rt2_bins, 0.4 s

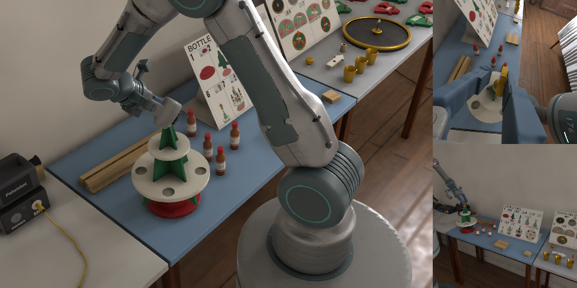R 497 -138 316, -13 -70 -70, -98 18 1, 27. Base. Camera -177 644 1074, 43 -63 -65, -83 -56 0

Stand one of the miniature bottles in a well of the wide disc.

0 126 129 129 128 128 128 180 128 128 128
